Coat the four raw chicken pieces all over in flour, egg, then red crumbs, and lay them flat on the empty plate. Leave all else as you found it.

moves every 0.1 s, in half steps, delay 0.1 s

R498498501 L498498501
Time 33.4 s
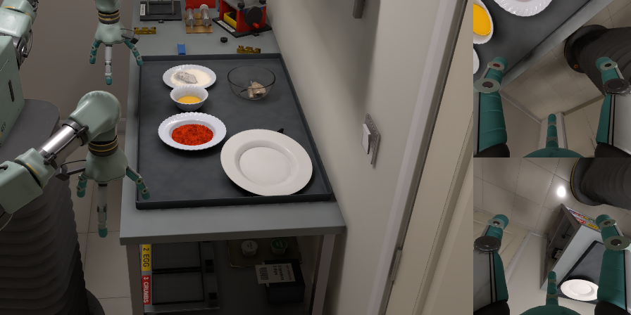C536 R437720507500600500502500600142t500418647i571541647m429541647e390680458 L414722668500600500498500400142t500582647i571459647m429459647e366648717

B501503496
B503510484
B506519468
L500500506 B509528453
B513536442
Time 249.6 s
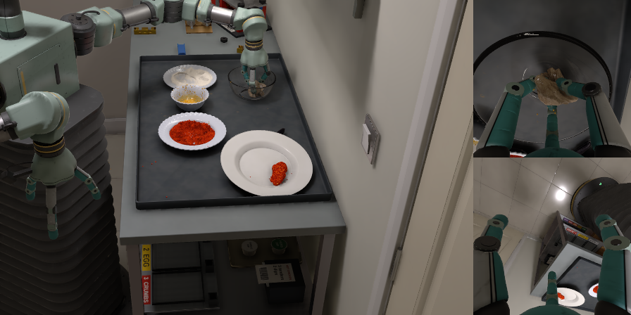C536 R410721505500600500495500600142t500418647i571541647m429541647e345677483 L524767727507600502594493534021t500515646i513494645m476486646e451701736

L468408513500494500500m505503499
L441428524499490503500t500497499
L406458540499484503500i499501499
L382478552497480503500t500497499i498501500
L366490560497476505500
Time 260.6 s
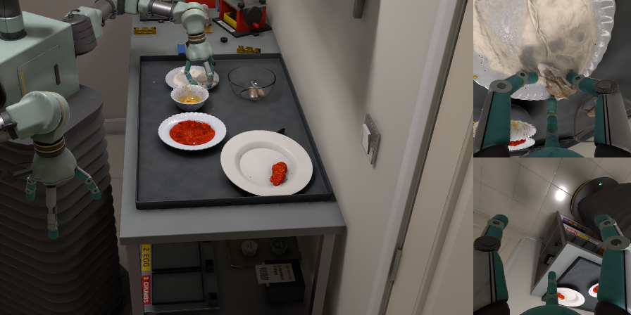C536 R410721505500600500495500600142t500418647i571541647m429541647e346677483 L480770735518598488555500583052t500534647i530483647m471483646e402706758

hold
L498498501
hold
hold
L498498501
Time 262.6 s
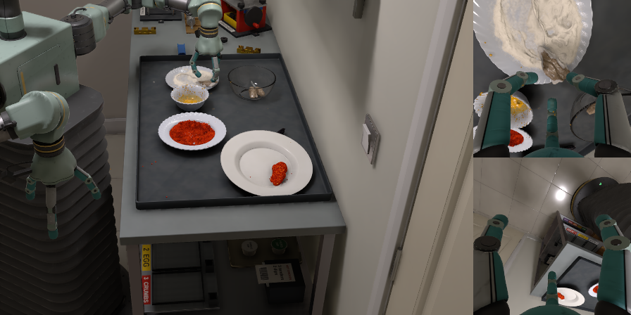C536 R410720505500600500495500600142t500418647i571541647m429541647e345677483 L484761732500600499555500583052t500534647i530483647m470483647e417699755

hold
hold
hold
hold
hold
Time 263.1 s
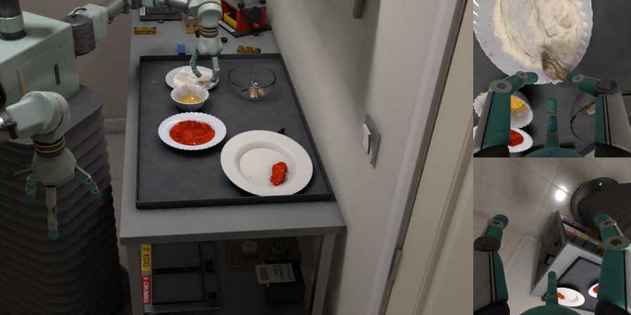C536 R410720505500600500495500600142t500418647i571541647m429541647e345677483 L484761732500600499555500583052t500534647i530483647m470483647e417699755

hold
hold
hold
hold
hold
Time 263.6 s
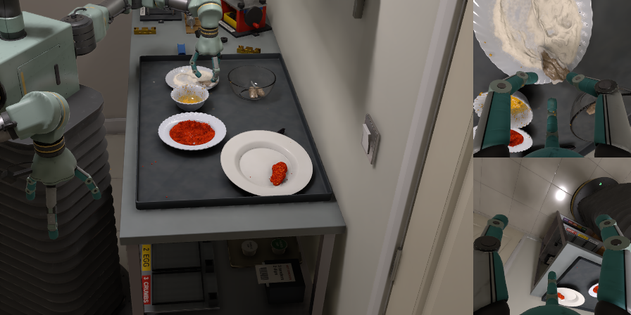C536 R410721505500600500495500600142t500418647i571541647m429541647e345677483 L484761732500600499555500583052t500534647i530483647m470483647e417699755

hold
L485508511492498494500t500503500i502499500m498498500
L472518524483496487500
L467534528480496484500t500502500i502499500m498499500
L470542525482496485500e439532512
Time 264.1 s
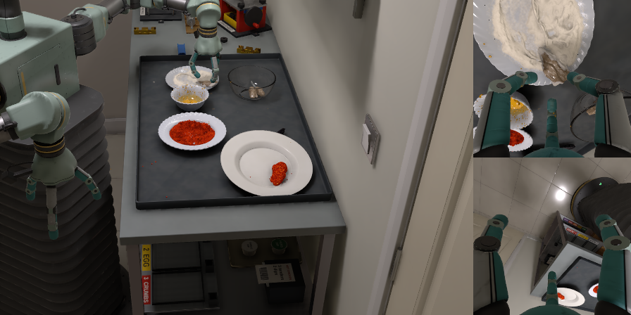C536 R411721505500600500495500600142t500418647i571541647m429541647e345677483 L483762733502600496555502584056t500537647i531482647m469482647e414699756

L483542512488498489500
L493536504t500496500i496502500m504502500
L497524499t500495500i495503500m505503500
L500512500t500495500
L498504501t500495500i495503500m505503500
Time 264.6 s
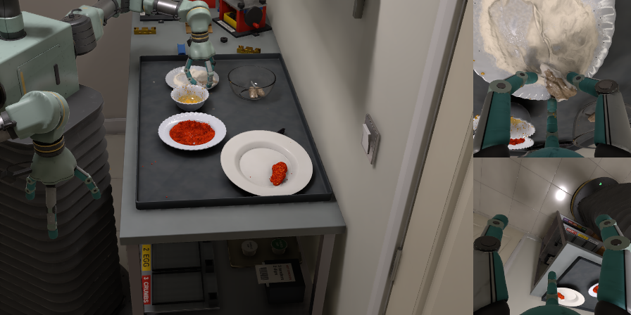C536 R410720505500600500495500600142t500418647i571541647m429541647e346677483 L480770736509599488554505584051t500534647i529483647m471483647e406704758

L497504503t500495500i495503500m504502500
Lt500495500m504502500
L499504503t500495500i495503500m503502501
Lt500495500i495503500m503502501
Lt500494500i495503500m503502501
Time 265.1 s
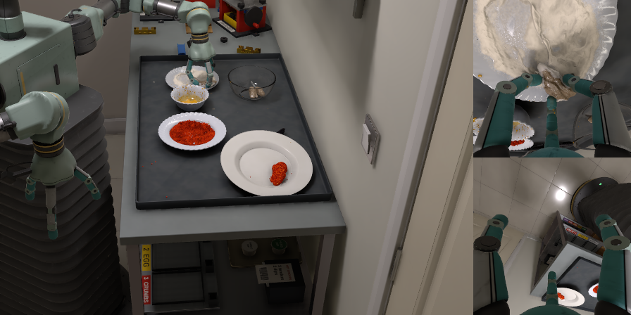C536 R410721505500600500495500600142t500418647i571541647m429541647e346677483 L480771736510599487553505584038t500527647i523487647m477486646e406704758

Lt500494499i495503499m503503500
Lt500493499i494503499m504503500
Lt500493499i494504499
Lt500498499m501501500
L498502501i494504499m499500500
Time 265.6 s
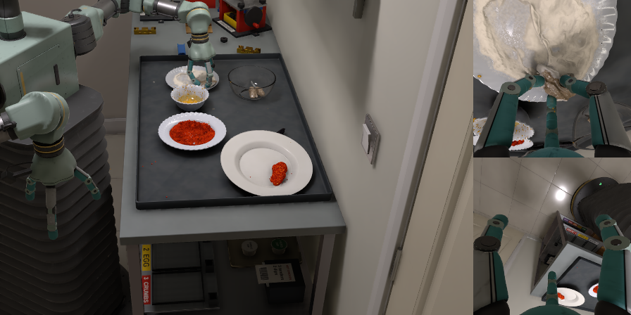C536 R410721505500600500495500600142t500418647i571541647m429541647e346677483 L480771736510599487553505584029t500523648i519489648m480487646e406704758

Li493504499
Li493504499
Lt500498499i493505498
Lt500495498i494504496m503502499
Lt500492497i491506494m507505497
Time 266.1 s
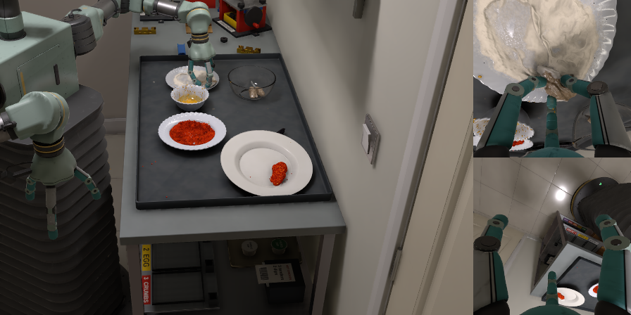C536 R410721505500600500495500600142t500418647i571541647m429541647e346677483 L480771736510599488553505584029t500525647i515491648m479487646e406704758

Lm507505498
Li492505496
hold
hold
hold
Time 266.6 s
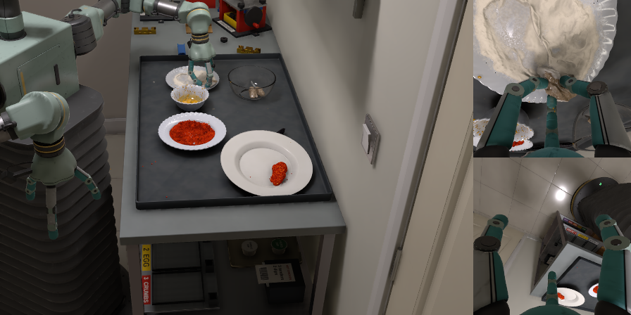C536 R410721505500600500495500600142t500418647i571541647m429541647e346677483 L480771736510599488553505584024t500523646i513492646m481488646e406704758

L498492501m505503498
L499482498
L506466492501500491500
L512456485503500484500
L510474486503500484500
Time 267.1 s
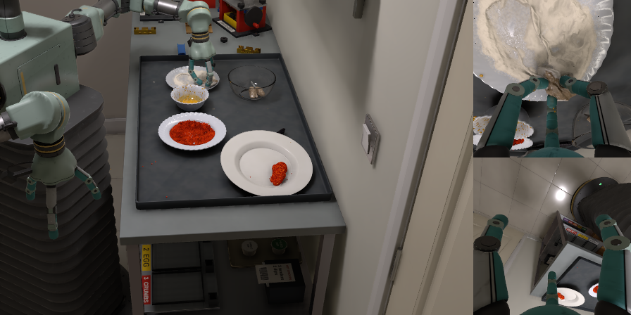C536 R411721505500600500495500600142t500418647i571541647m429541647e346677483 L481769736510599488554505584024t500522646i513492646m480488646e406704758

L505498490
L501518496
L499522498i494504497
L499516498t500498499i499501499m501501499
Lt500506500i509495500m495497500
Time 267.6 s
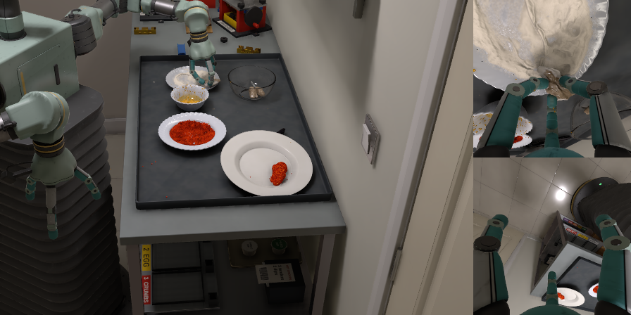C536 R410720505500600500495500600142t500418647i571541647m429541647e345677483 L482769735517598489554500584023t500522646i512492646m480488646e404704758

Lt500511500i516491500m491495500
Lt500510500i515492500m491495501
Lt500507500
Lt500502500i505498500m497499500
hold
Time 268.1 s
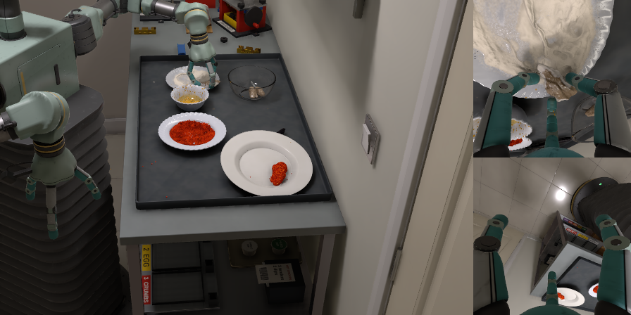C536 R410721505500600500495500600142t500418647i571541647m429541647e346677483 L482770734517598489554500584051t500534647i528484647m471483647e404705758

hold
hold
hold
L503478495504500505500
L508460491508500512500
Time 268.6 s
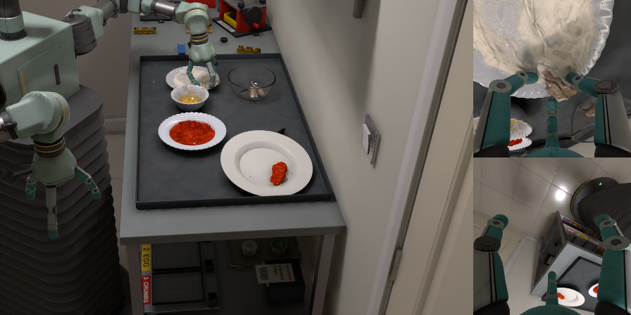C536 R410721505500600500495500600142t500418647i571541647m429541647e346677483 L483770734517598489554500584052t500534647i530483646m470483646e404705758

L520444483516500522500
L526442477521500531500
L521456476518500528500
Li499500500
hold
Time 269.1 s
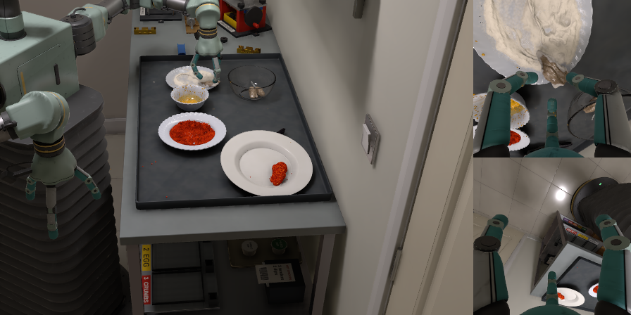C536 R410721505500600500495500600142t500418647i571541647m429541647e346677483 L486761732503600499554500584052t500534647i530483646m470483646e417699755

hold
L496496501
hold
hold
hold
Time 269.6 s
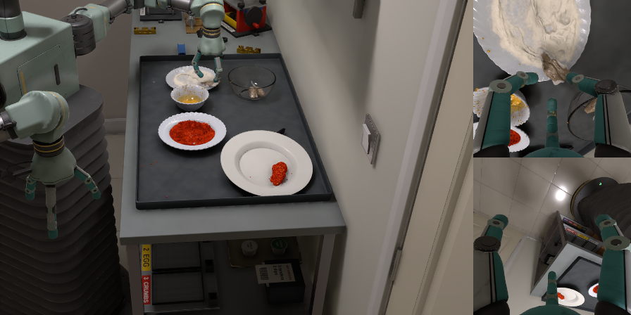C536 R410720506500600500495500600142t500418647i571541647m429541647e345677483 L486760731500600500554500584052t500534647i529483646m470483646e420698754

hold
hold
hold
hold
hold
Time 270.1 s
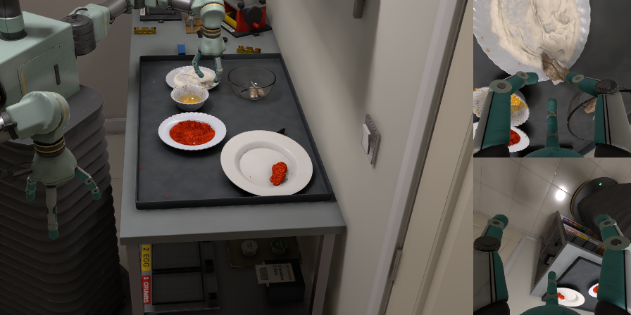C536 R410721505500600500495500600142t500418647i571541647m429541647e345677483 L486761731500600501554500584052t500534647i529483646m470483646e420698754

hold
hold
hold
hold
hold
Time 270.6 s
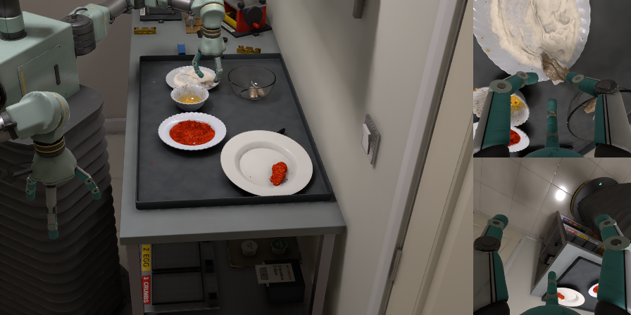C536 R410721505500600500495500600142t500418647i571541647m429541647e345677483 L486761731500600501554500584052t500534647i529483646m470483646e420698754

hold
hold
L485508511489492491500t500503500i503498500m498498500e465516510
L471520520479484482500e429528520
L465536527475478477500e408540522
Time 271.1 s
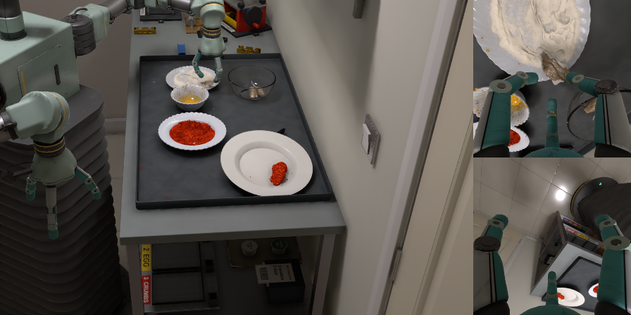C536 R410721505500600500495500600142t500418647i571541647m429541647e345677483 L486761731500600500553500585053t500535647i530483646m470483646e419698754

L469544521478480478500
L482544510484488484500
L492538501t500496500i497502500m503502500
L499524498497498497500t500495500i496503500
Lt500495500m504502500
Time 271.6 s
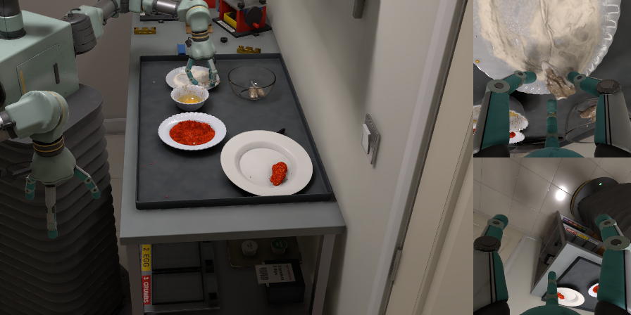C536 R410720506500600500495500600142t500418647i571541647m429541647e345677483 L482769735514598487544506590057t500536647i532481646m469481646e405705758

Lt500495500i496502500m503502500
Lt500501500i496502500m503502500
Lt500501500i496502500m503502500
Li496502500m504502500
Li496502500m504502500
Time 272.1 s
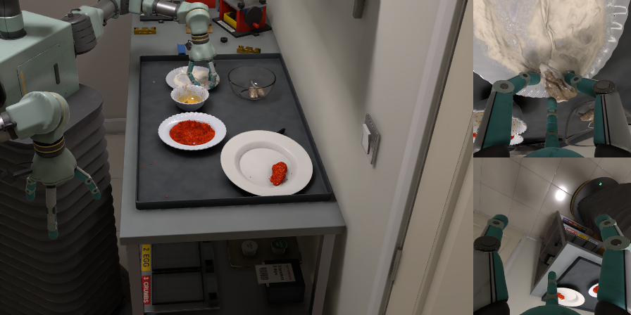C536 R410721505500600500495500600142t500418647i571541647m429541647e345677483 L482771734514598487543506590045t500531646i526485646m473484646e405705758

Li496502500m504503500
Li496502500m504503500
Li496502500m499500500
Li496502500m499500500
Li496503500
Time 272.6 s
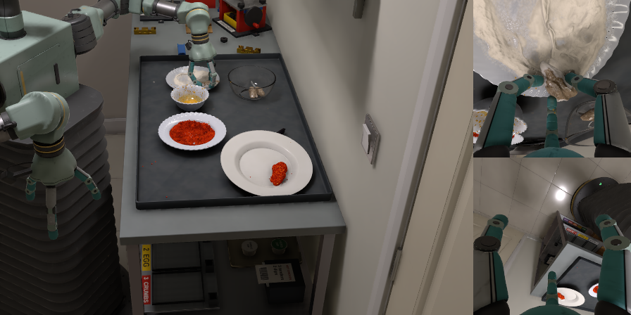C536 R410721505500600500495500600142t500418647i571541647m429541647e345677483 L482770734514598486544506590040t500532646i520488646m476486647e405705758

Li496503500
Li496503500
Li495503500
Li495503500
Li495503499
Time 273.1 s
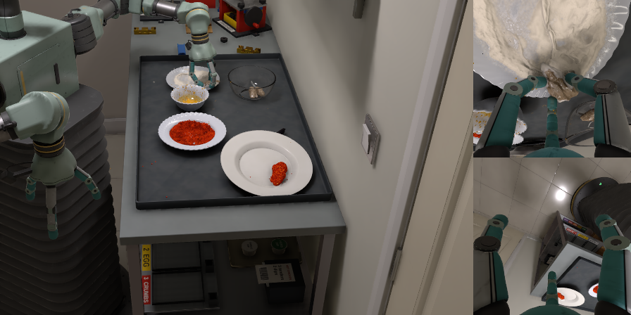C536 R410721505500600500495500600142t500418647i571541647m429541647e345677483 L482770734514598487543506590037t500532646i515491647m474485647e405705758

Li494504499
Li494504499
hold
Li495504499
Li495504499
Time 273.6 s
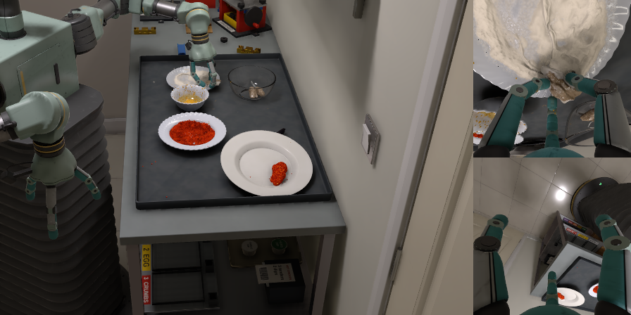C536 R410721505500600500495500600142t500418647i571541647m429541647e345677483 L482770734514598487544506590033t500533647i509494647m474486647e405705758

Li495504499
Li494504499
Li494504499
Li496504499m501500500
Lt500495499i495505496m506503498
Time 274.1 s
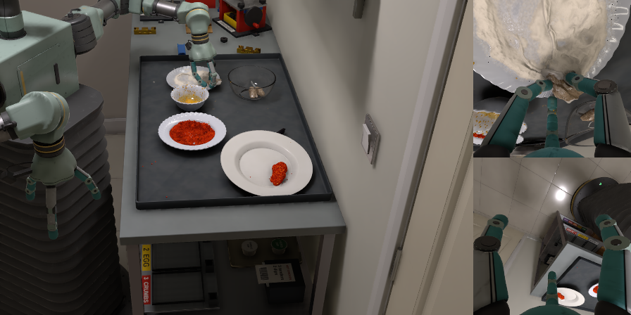C536 R410721505500600500495500600142t500418647i571541647m429541647e345677483 L482770734514598487543506590030t500533647i504496648m474486647e405705758

Lt500493498i493506494m509504497
L498500501
L499500503
Lt500496499i498504498m504503499
hold
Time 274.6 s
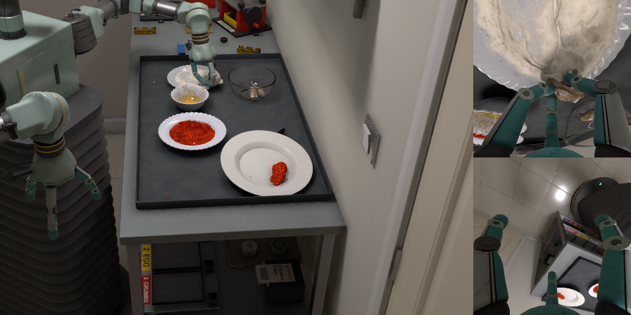C536 R410721505500600500495500600142t500418647i571541647m429541647e345677483 L482771734514598487544506590022t500531646i499498644m479487645e405705758

L499500503t500495499i498504498m504503499
hold
hold
Li498505498
hold
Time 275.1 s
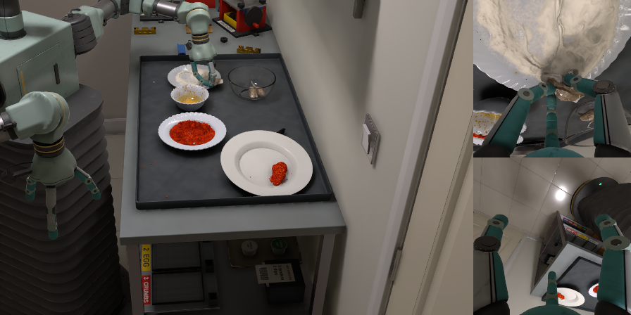C536 R410721505500600500495500600142t500418647i571541647m429541647e345677483 L482771735514598486544506590022t500530646i498498644m480487645e405705758

hold
hold
hold
hold
hold
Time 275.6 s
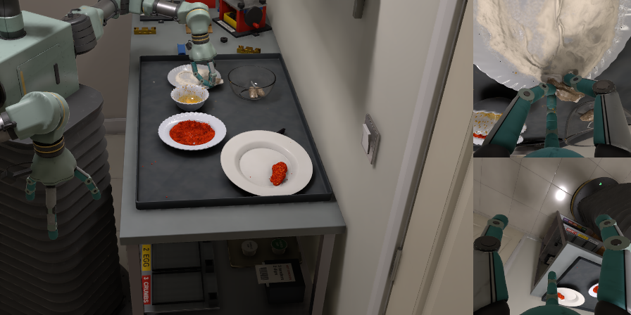C536 R410721505500600500495500600142t500418647i571541647m429541647e345677483 L482771735514598486544506590022t500530646i497498644m480487645e405705758

hold
hold
hold
hold
hold
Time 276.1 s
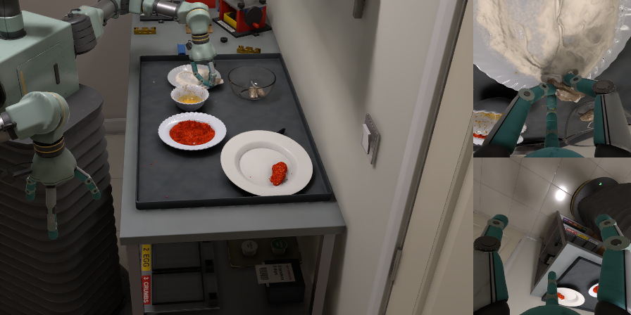C536 R410721505500600500495500600142t500418647i571541647m429541647e345677483 L482771735514598486544506590022t500530646i497498644m480487645e405705758

hold
hold
hold
hold
hold
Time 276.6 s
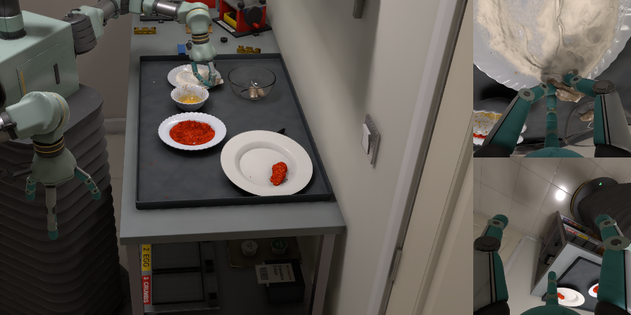C536 R410721505500600500495500600142t500418647i571541647m429541647e345677483 L482771735514598486544506590022t500530646i497498644m480487645e405705758

hold
hold
hold
hold
hold
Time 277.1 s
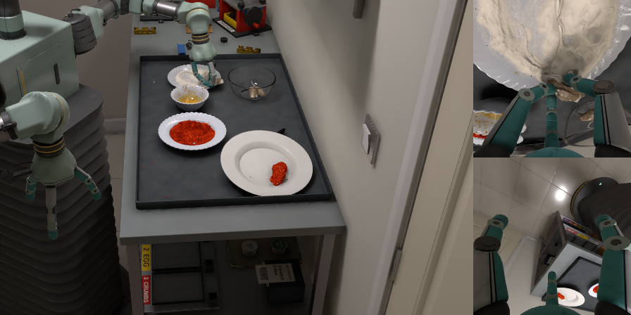C536 R410721505500600500495500600142t500418647i571541647m429541647e345677483 L482771735514598486544506590022t500530646i497498644m480487645e405705758

hold
hold
hold
hold
hold
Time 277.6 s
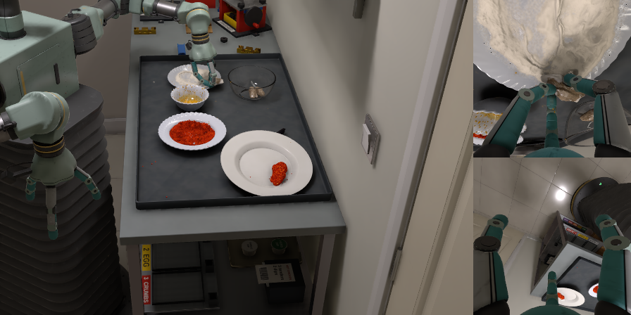C536 R410721505500600500495500600142t500418647i571541647m429541647e345677483 L482771735514598486544506590022t500530646i497498644m480487645e405705758

hold
hold
hold
hold
hold
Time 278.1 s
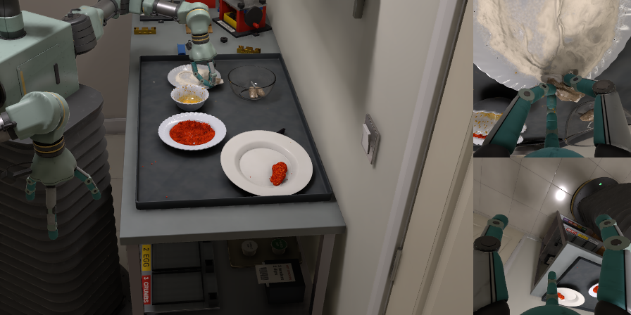C536 R410721505500600500495500600142t500418647i571541647m429541647e345677483 L482771735514598486544506590022t500530646i497498644m480487645e405705758

hold
hold
Lt500495499
hold
hold
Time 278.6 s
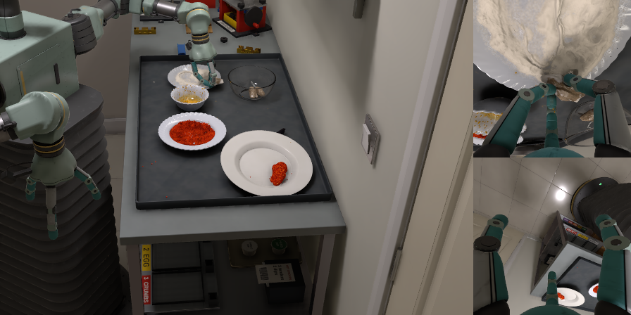C536 R410721505500600500495500600142t500418647i571541647m429541647e345677483 L482771735514598486544506590022t500530646i497498644m480487645e405705758

Li498505499m504503499
hold
Li498505498
Lt500495499
Li498505498
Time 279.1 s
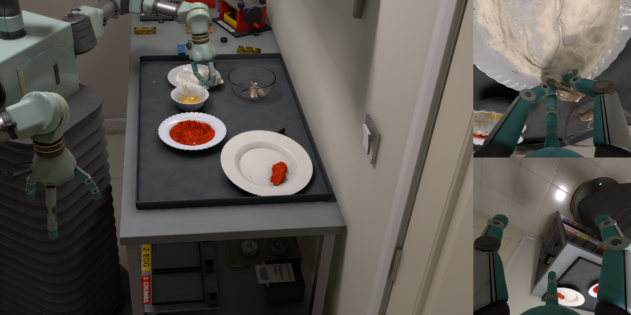C536 R410721505500600500495500600142t500418647i571541647m429541647e345677483 L482771735514598486544506590022t500529646i497498645m480487646e405705758

Lm505504498
hold
Li498505498
hold
hold
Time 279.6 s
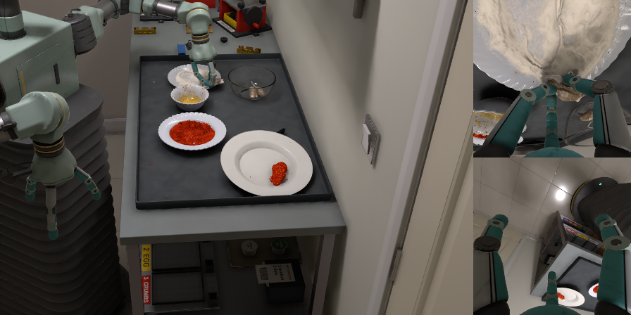C536 R410721505500600500495500600142t500418647i571541647m429541647e345677483 L482771735514598486544506590022t500529646i496499644m480488646e405705758

hold
hold
hold
hold
Lt500495498
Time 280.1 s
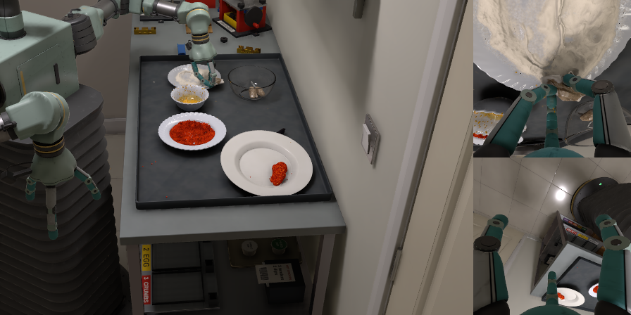C536 R410721505500600500495500600142t500418647i571541647m429541647e345677483 L482771735514598486544506590022t500529646i495499644m480488645e405705758

hold
hold
Lt500495499
hold
hold
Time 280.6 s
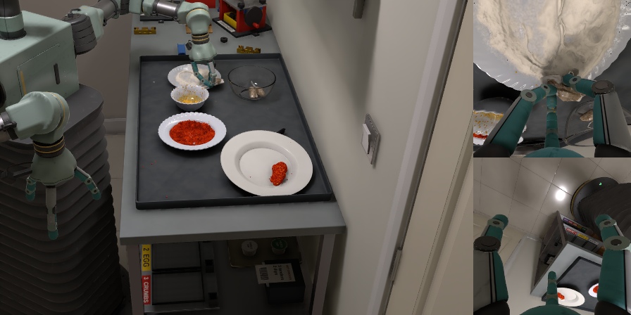C536 R410721505500600500495500600142t500418647i571541647m429541647e345677483 L482771735514598486544506590021t500528646i495499644m480488645e405705758

hold
hold
hold
hold
hold
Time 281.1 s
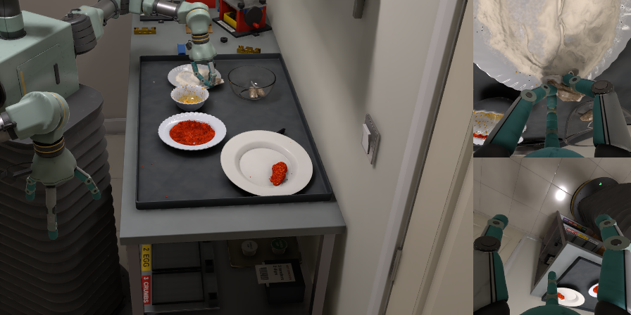C536 R410721505500600500495500600142t500418647i571541647m429541647e345677483 L482771735514598486544506590021t500528646i495499644m480488645e405705758

hold
L499494503
L497490503
L496488501500502500500
L496488501500508500500t500497499i501504499m502502499
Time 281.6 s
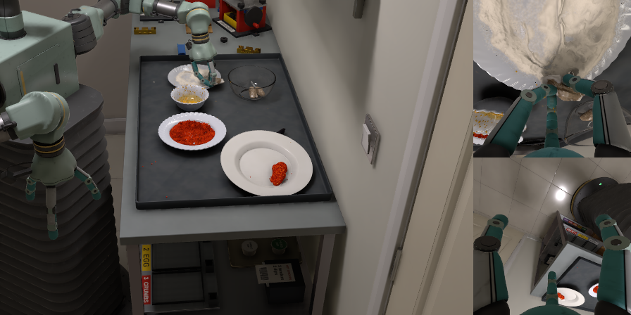C536 R410721505500600500495500600142t500418647i571541647m429541647e345677483 L482770735514598487544506590021t500528646i495499644m481489645e405705758

L492490501504526499500i501503500
L487492500506546498500m500500501
L483494499510566499500e504488501
L480496498512580498500
L479496501512590498500
